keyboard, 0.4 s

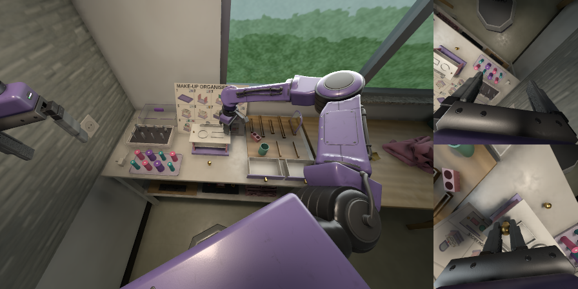R 58 570 499, 0 100 0, -55 0 -83, 20. L -355 256 186, 0 100 0, -90 0 -44, 94. Base. Head -26 54. Camera 725, 0 81 58, 100 0 0

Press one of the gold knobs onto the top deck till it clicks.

R> f10 x20
